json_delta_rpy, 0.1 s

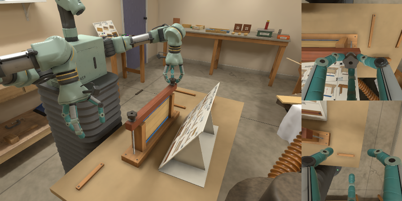R 411 -311 276, 28 -8 -96, -35 -94 -3, 93, tips 0 -59 147, 45 26 147, -45 26 147. L 469 250 244, 1 0 -100, -51 86 0, 34, tips 0 23 147, 23 -15 146, -21 -13 147. Base. Camera 837 -619 651, -44 75 -50, 86 50 0

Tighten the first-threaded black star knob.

{"right": {"position": {"x": 1.2, "y": 5.5, "z": 0.2}, "rotation": {"roll": -0.9, "pitch": 0.3, "yaw": 4.0}, "grip": 0.53, "thumb": {"thumb_x": 0.0, "thumb_y": 2.5, "thumb_z": 0.0}, "index": {"index_x": -3.2, "index_y": -1.8, "index_z": -0.1}, "middle": {"middle_x": 3.2, "middle_y": -1.8, "middle_z": -0.1}}, "left": {"grip": 0.13}}
